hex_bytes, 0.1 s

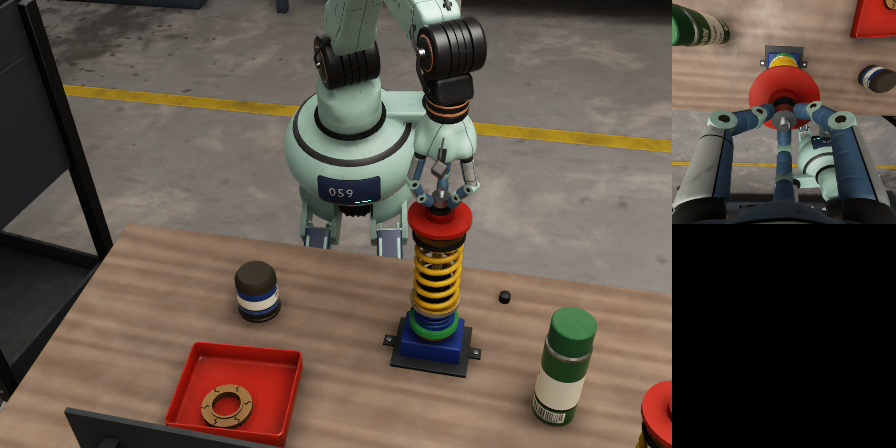R 132 734 915, 0 100 1, -75 -1 66, 24, tips 0 -20 146, 18 10 146, -16 10 147. Base. Camera 1097, -3 65 76, 100 4 0

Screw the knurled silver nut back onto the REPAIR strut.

8047F68017F980687FCE78007E280381380F8027E6810801800800800
